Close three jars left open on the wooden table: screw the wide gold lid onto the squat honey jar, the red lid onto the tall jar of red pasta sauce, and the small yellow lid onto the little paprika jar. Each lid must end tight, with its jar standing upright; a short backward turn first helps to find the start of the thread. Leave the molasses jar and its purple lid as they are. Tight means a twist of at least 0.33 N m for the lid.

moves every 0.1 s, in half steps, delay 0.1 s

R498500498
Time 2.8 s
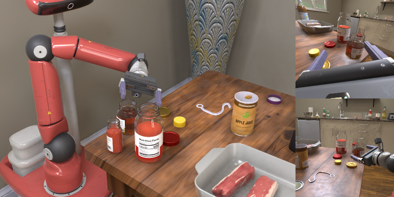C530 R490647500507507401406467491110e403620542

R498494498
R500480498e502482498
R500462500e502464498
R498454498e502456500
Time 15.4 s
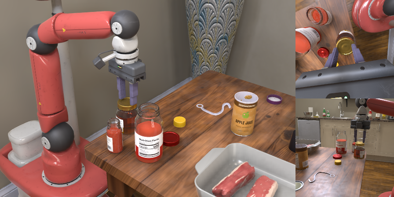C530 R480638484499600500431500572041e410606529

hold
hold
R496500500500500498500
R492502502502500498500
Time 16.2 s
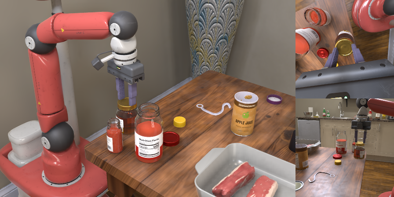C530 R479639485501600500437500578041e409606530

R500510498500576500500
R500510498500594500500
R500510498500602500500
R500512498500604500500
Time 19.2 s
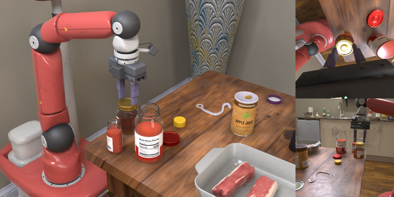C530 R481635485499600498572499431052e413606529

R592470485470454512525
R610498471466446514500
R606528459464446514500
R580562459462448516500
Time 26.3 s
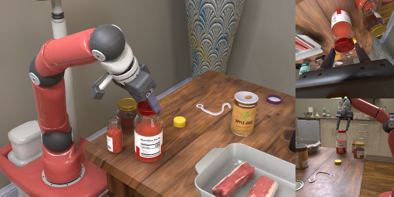C530 R495623453537586534432500574059e422614489

hold
hold
R500504500500520500500
R500504498500542500500
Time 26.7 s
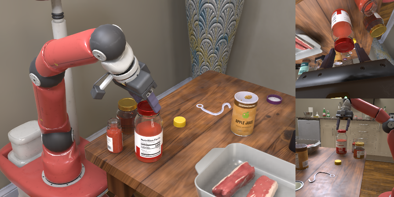C530 R495623453538586533436499577059e421613490

R500506498498560502500
R500508498500572502500
R500508498500576502500
R500508498500578502500
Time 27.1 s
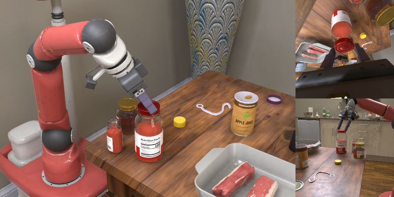C530 R496623453549586511479500598059e417607508

R500508498500578502500
R500508498500578502500
R500508498500578502500
R500508496500578502500
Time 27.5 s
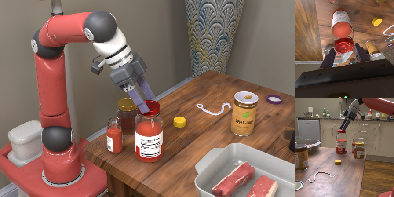C530 R496623453547587482536500593059e417606524

R498508496500578502500
R498508496500578500500
R498508496500578502500e512500508
R498508498500578502500e512500484
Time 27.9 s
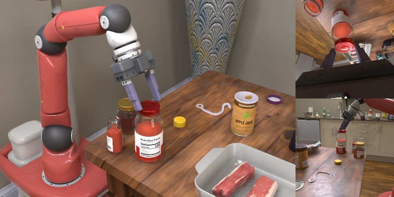C530 R495623453529587460581500559059e418606529

R498510496500578500500
R498508496500578502500
R498508496500578502500
R498508496500578500500
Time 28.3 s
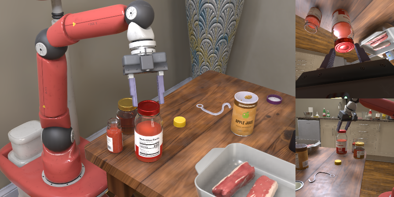C530 R495623453502587450600500505059e421607513

R498508496500578500500
R500508496500574500500
R500508496500554500500e558522465
R498508496500532500500e538510500
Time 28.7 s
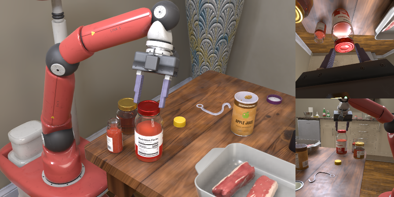C530 R495623453477586455590501457059e434612500

R498506496500522498500e528502522
R498506496500520500500e528502530
R498504496500518498512e526502530
hold
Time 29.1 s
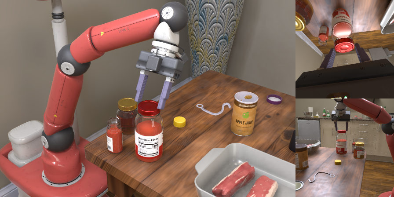C530 R495623453472587459583500444060e440613505

R496500496500498500500
R490486492500476500500
R492478490500450498500
R496484492500428498500
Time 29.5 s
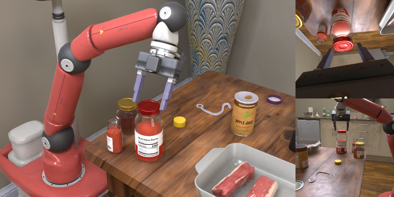C530 R495621451479587455591501460071e435611508

R502494498500412498470
R504500500500406500500
R504500502500406500500
R504500502500406498500
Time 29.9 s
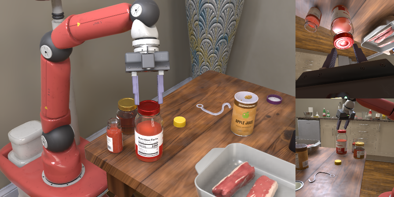C530 R496621451512587452596501526041e420606520

R502498502500406498500
R502498502500406500500
R504498504500404500500
R502500506500404500500
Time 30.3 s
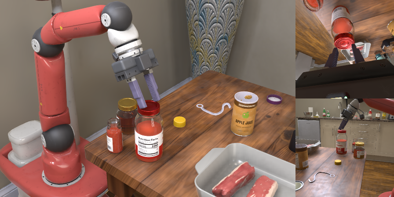C530 R497621452541587472556500583041e416606523

R500500506500404500500
R500500506500404500500
R498500506500404500500
R498500506500406500500
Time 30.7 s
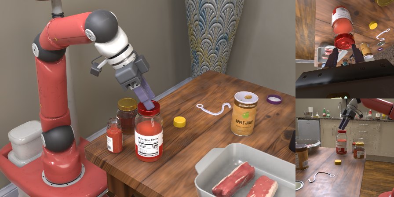C530 R497621453549587506488500599041e420607512

R496500506502408498500
R494500504502422498500
R494500504500442500500
R496498504500470500500
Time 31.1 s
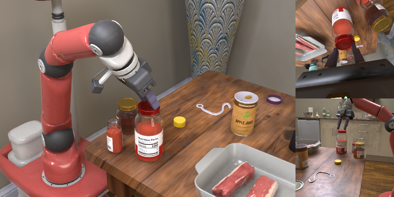C530 R497621454538587532435500576041e428612496

R498498502500490500500
hold
hold
R500502504
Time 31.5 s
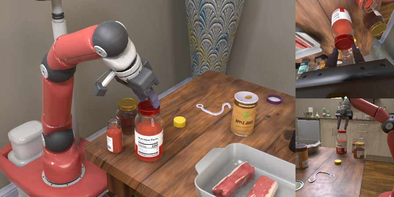C530 R497621454537587534432500573041e429613494

R502504508
R500508506
R500512500500504500500
R500512498500520500500
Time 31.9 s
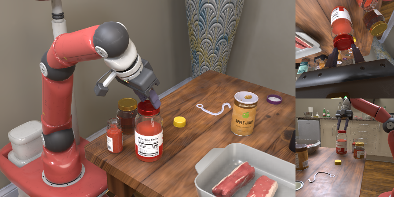C530 R497622455537586534433500574041e428612496

R502512498500540502500
R502512496500560502500
R502512494502574502500
R502516494502580502500
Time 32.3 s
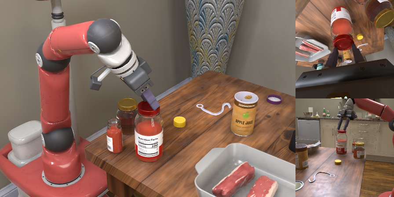C530 R497622454548586516468500595041e422608508

R502520494502580502500
R502524492502580504500
R502530492502580506500
R502534492502578506500
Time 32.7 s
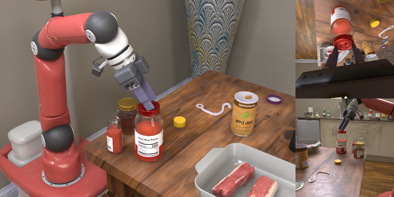C530 R497622453549586486526501596041e416606521

R504538492504578504500
R502538492504574504500
R502538492504568506500
R502538494506566506500
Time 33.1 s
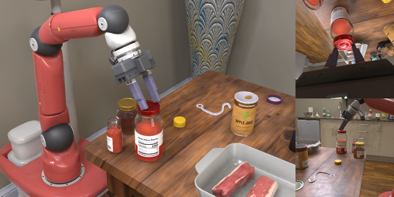C530 R497622452535586462573500569041e415606525

R502538494506566506500
R502538494506566506500
R502538494506566504500
R502538494506566504500
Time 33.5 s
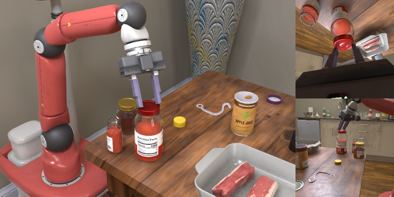C530 R496622452514586450596500527041e420606521

R502538492506566504500
R502538492506566502500
R500538490504566502500
R500538490504560504500
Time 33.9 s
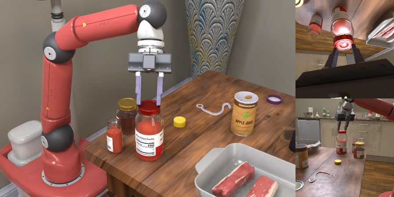C530 R495622452490586450598500479041e429608513

R500538490504550502500
R502538490506530502500
hold
hold
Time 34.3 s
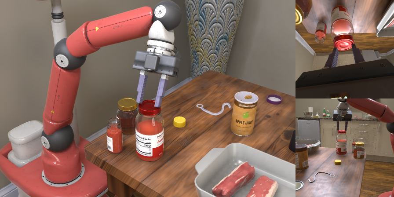C530 R495622452478586454591500458041e436611509

R502518492504504500500
R502498496504502500500
R502478500504492498500
R500464512506480496511
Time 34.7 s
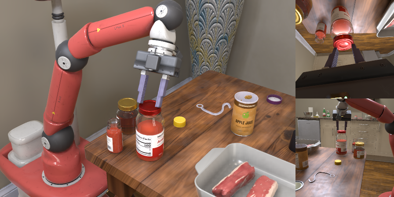C530 R496621452480587455592501460041e437611508

R507470542508456490500
R517488570508434486514
R529506590506422490500
R541522596506416494503
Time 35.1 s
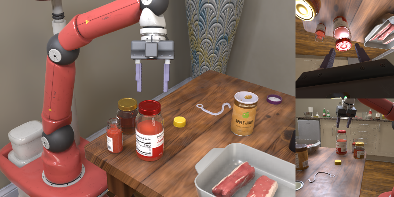C530 R500618465506590456600495503059e425607518

R547540591504414498500
R545552585502414500500
R541568576498414502500
R537582564496414500500
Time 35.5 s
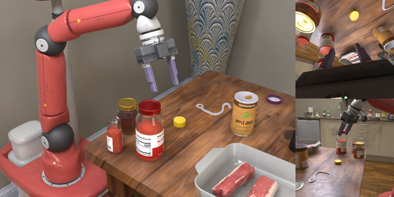C530 R510629484530590469577496563062e415606529

R533588552494418498500
R526584540492426496500
R520568522492448496500
R514550506494472496500
